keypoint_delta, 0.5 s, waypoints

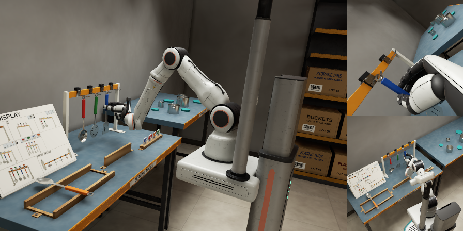R -352 386 1709, -93 1 37, 37 -1 93, 11, tips 22 49 176, 34 82 178, 9 82 178, -15 61 79, -31 60 72. Base. Camera 595, 2 23 97, 100 -10 0

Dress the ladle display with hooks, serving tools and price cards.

R501503500498500494502500504t500497501i500503500m500503500r500500499l501500500 B500500500
